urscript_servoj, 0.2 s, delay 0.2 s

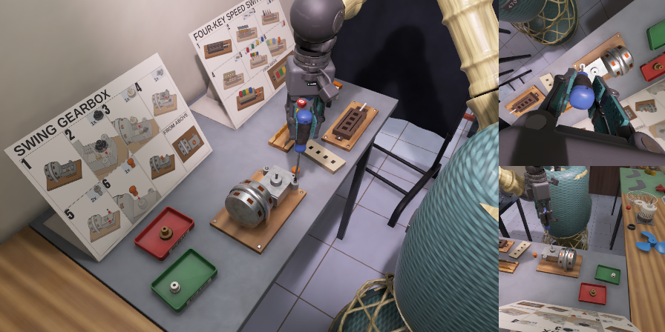R joints 134 25 85 117 -48 -85 -42, 463 75 248, -1 1 -100, 76 65 0, 31. Torso joints 394. Camera 190 639 761, 41 -56 -72, -81 -59 0
servoj([2.3329, 0.4288, 1.4817, 2.0396, -0.8394, -1.4802, -0.7363])
rq_move(184)
set_torso([0.394])

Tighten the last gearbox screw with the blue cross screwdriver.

servoj([2.5134, 0.3900, 1.2924, 2.0405, -0.7230, -1.3542, 0.0545])
rq_move(255)
